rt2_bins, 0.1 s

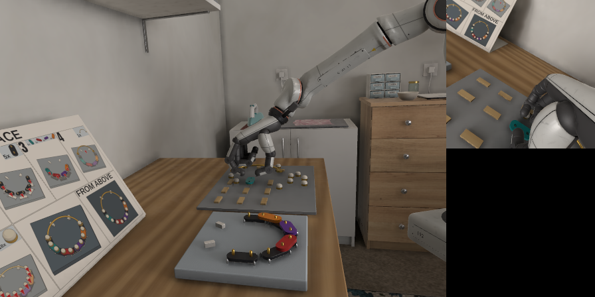R 577 -294 32, 12 18 -98, 95 -32 5, 13, tips 24 42 155, 24 92 157, 9 62 105, -14 57 94, -31 55 85. Base. Camera 812 626 334, -17 -96 -22, -98 18 -6

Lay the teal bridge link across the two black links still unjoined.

0 128 129 125 128 128 128 230 128 128 128 128 128 128 128 128 128 128 128 128 128 128 128 128 128 128
